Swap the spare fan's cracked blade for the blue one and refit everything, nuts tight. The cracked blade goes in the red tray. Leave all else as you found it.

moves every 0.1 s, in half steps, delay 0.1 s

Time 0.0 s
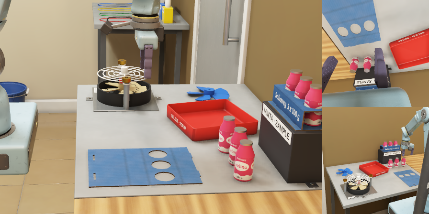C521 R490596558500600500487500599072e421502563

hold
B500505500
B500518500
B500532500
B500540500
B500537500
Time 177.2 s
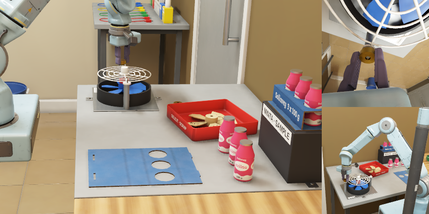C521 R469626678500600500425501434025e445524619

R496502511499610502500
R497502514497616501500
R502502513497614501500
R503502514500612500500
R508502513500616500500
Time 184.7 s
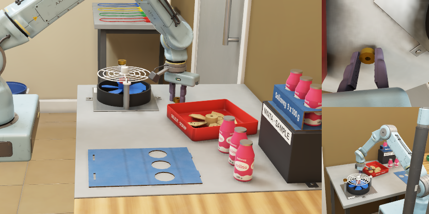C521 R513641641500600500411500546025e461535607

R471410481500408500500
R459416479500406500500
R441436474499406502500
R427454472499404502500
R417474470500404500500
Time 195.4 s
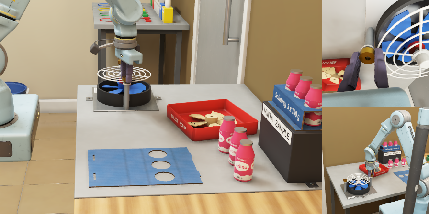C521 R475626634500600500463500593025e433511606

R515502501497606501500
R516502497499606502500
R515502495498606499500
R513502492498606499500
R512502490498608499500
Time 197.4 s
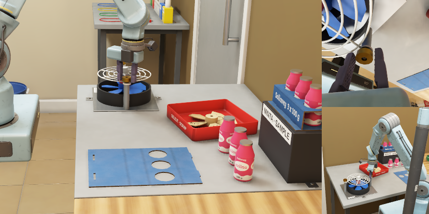C521 R481626630500600500597500474035e426515625

R501500515500386500500
R496500516500384500500
R493500514500386500500
R491500514502386501500
R487500512502388501500
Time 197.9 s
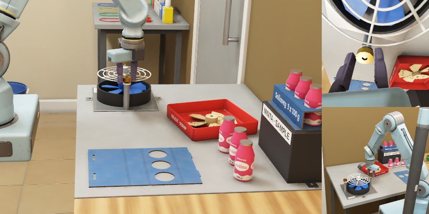C521 R480626634500600500569500573035e430513617

R485498507500386500500
R483498505500386500500
R485500501502388501500
R484500498502388501500
R483500494501388498500
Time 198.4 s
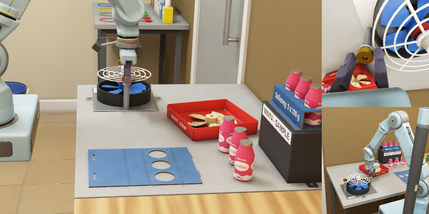C521 R476626635499600500467500594035e433511608

R484500490501388498500
R490500488502388501500
R493500485502384501500
R495500483500386500500
R497500484500388500500
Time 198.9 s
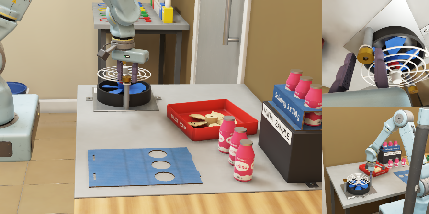C521 R473626631500600500401500516035e436511598

R502500484500386500500
R504500482502388501500
R508500484502386501500
R513500488501388498500
R515500493501386498500
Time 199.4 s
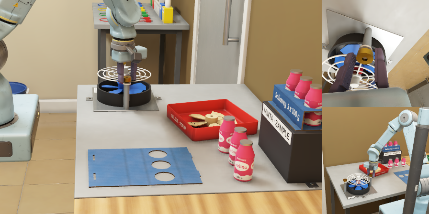C521 R474626627500600500431500427035e440512589

R514500497500394500500
R511500500500436500500
R504500501502478501500
hold
hold
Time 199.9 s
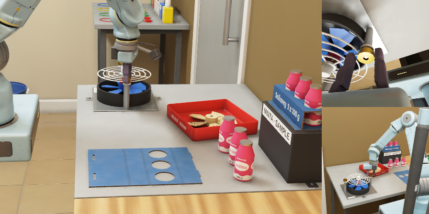C521 R476626627500600500487500401035e445515582

R499500502498512499487
R498500506498528499500
R494500506500560500500
R492500505500590500500
R491500507500604500492
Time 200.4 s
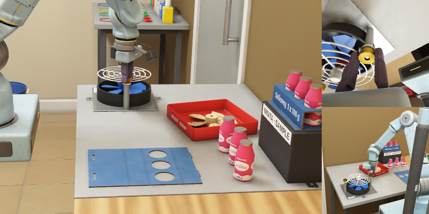C521 R475626628500600500447500415027e442513587

R492500510500608500500
R493500512500608500500
R497500514500608500500
R499500515500608500500
R503500514499608502500
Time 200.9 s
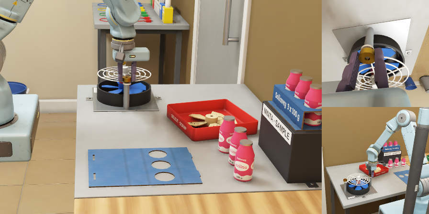C521 R473626631500600500400500501027e437511596

R506502513499606502500
R508502513500606500500
R511502510498608499500
R514502509498606499500
R514502507500608500500
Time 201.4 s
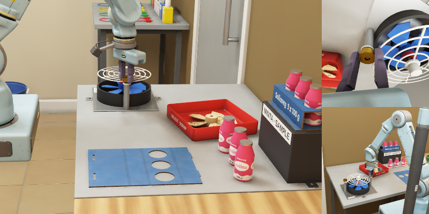C521 R475626633499600500448500585027e434511605

R516502504500610500500
R516502502498608499500
R516502497498606499500
R515502495498606499500
R513502492498608499500
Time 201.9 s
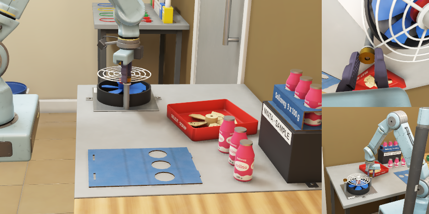C521 R478626634500600500545500589027e431512614

R512502490498610499500
R511502487497610501500
R507502486497606501500
R505502485498608499500
R501502485498606499500
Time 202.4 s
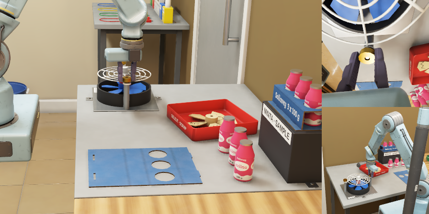C521 R480626632500600500598500517027e428514620

R498502487497600501500
R499502491500562500500
R499502496500524500500
hold
hold
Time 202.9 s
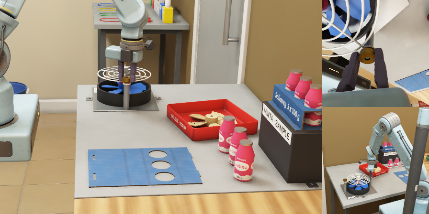C521 R480626630500600500592500460027e425515626

R503502497500492500510
R508502496500480500509
R509502505500444500500
R503500514500408500500
R498498516500392500500
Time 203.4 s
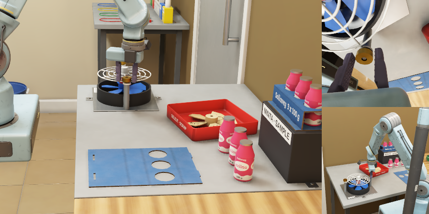C521 R481627631500600500600500500037e428515623

R496498516500390500500
R493500514500386500500
R491500514500388500500
R488500510500390500500
R485500507502388501500
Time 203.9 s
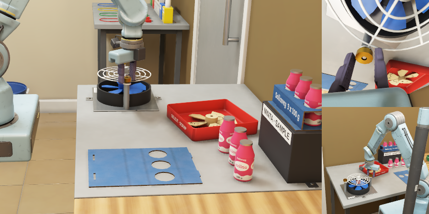C521 R480626634500600500558500582036e430513617

R484500503502388501500
R483500500500388500500
R484500498500388500500
R485500495500388500500
R487498489500386500500
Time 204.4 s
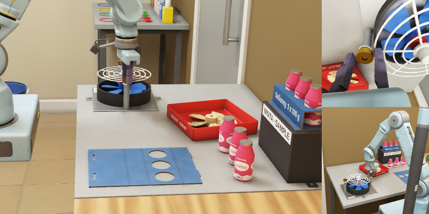C521 R475627634500600500447500585036e434511606

R488498487502388501500
R490500486502386501500
R495500483500386500500
R499500485500388500500
R502500484502390501500
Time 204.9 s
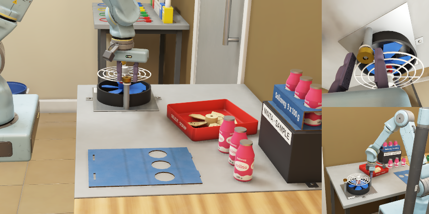C521 R473626631500600499400500494036e437511596

R505500485502390501500
R509500486500396500500
R508500495500434500500
R503500499
R500500500
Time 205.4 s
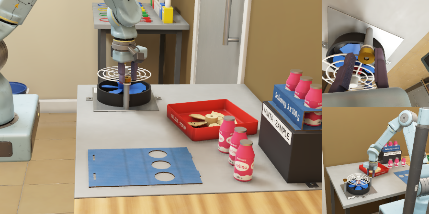C521 R474626628500600499428499430036e441513589

R500500500500500500500
hold
R500500500500500500477
hold
hold
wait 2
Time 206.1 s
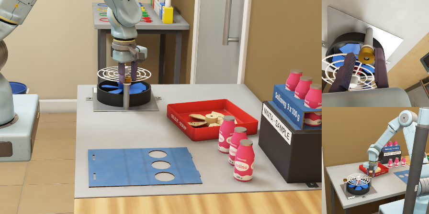C521 R474626628500600500428499430029e441513589

hold
hold
hold
R496500499500508500500
R494500504500548500500
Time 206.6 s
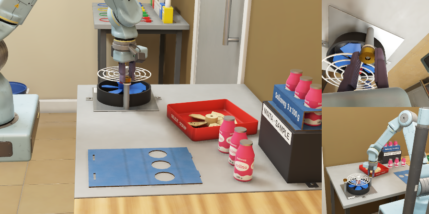C521 R475626628500600500428500431025e441513589

R495500509500592500500
R495500513500612500500
R497502514500614500500
R501502515500614500500
R503502514500616500500
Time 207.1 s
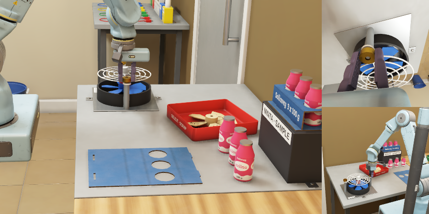C521 R474626631500600500401500512025e436511598

R508502513500614500500
R510502512500616500500
R513502511499616502500
R514502507499614502500
R516502504500614500500
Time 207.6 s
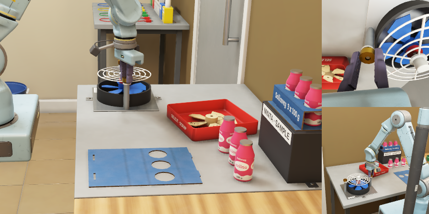C521 R475626634500600500464500593025e433511608

R516502502500614500500
R516502497498614499500
R515502495498614499500
R513502492497614501500
R512502490499616502500
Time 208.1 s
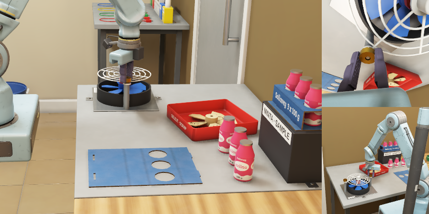C521 R479626633500600500565500576025e430513616

R509502488497616501500
R507502488498610499500
R505502487498598499500
R502502488497578501500
R501502492499556502500
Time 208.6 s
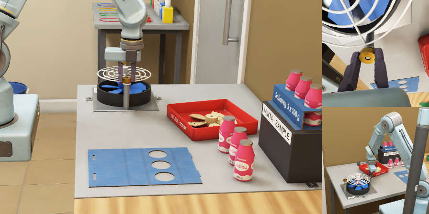C521 R480626631500600500599500487025e426514624

R500502494500538500500
R501502496500522500500
hold
hold
R501502498498502499525
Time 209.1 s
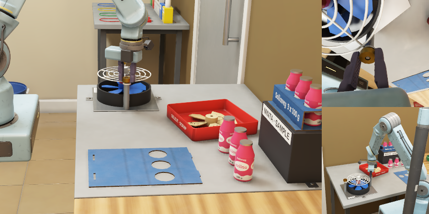C521 R480626630500600501594500465025e425515626

hold
hold
hold
hold
hold
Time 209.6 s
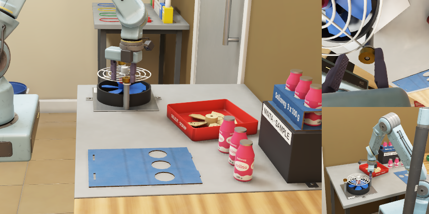C521 R480627630500600500593500464050e425515626

R502498501
R504488499
R505474498
R503456497
R503440499
R500432500
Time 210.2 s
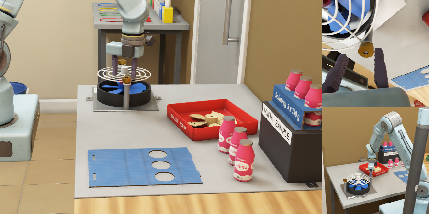C521 R481619629500600500593500464050e421511623

R500432500
R500442500
R503458499
R502478501
hold
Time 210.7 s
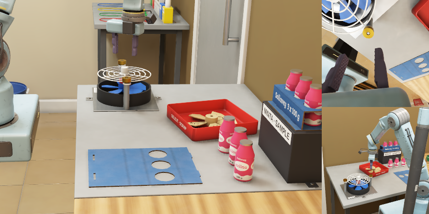C521 R481604629500600500593500464050e415507618

hold
hold
hold
hold
hold
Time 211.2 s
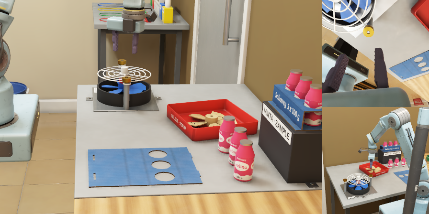C521 R481604629500600500593500464050e415507618

hold
hold
hold
hold
hold
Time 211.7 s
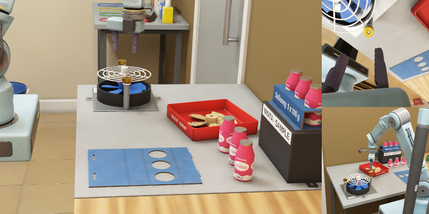C521 R481604629500600500593500464050e415507618

done
